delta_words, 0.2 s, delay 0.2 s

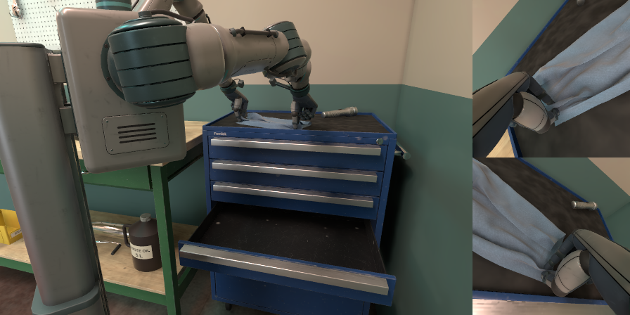R 223 204 1010, -11 99 -1, 60 7 80, 0, tips 15 33 120, 18 46 118, 7 32 70, -8 29 64, -17 31 56. L 14 203 1166, -2 100 -3, -59 -4 -80, 0, tips 16 -43 120, 17 -57 121, 7 -33 70, -8 -28 64, -17 -31 56. Camera 606, -1 30 95, 100 2 0

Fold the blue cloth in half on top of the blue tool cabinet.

R left 6 up 60 near 5 tipaway 4 ccw 1 tipright 1t503527488i505476485m500500500r500500499l501500501 L left 9 up 60 near 13 tipnear 1 ccw 1 tipleft 1t503477487i505529486m500501500r500500499l500500501
